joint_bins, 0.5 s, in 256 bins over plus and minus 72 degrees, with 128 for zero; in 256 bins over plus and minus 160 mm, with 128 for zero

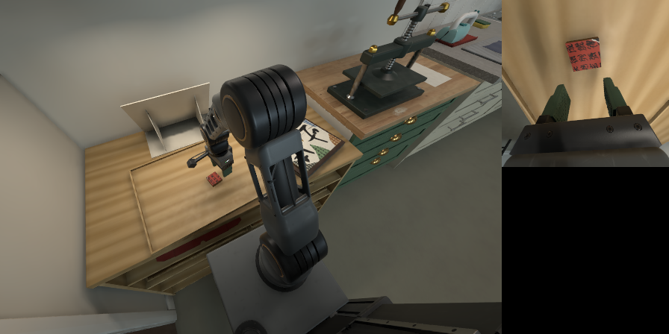R joints -5 21 120 0 39 -100, 444 32 64, 0 0 -100, 97 26 0, 56. Torso joints 448. Base. Head -27 54. Camera 5 133 666, 52 -27 -81, -46 -89 0

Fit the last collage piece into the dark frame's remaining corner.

119 132 127 128 125 138 153 128 128 128 128 128 128
